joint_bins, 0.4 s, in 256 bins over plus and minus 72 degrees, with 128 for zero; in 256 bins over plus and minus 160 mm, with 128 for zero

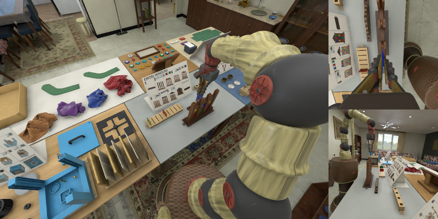R joints 3 2 24 90 0 64 53, 531 -28 320, 0 0 -100, -83 -56 0, 3. Torso joints 192. Base. Camera 4 192 877, 58 1 -81, 1 -100 0

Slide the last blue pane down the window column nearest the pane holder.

128 129 130 129 129 124 127 0 128 128 128 128
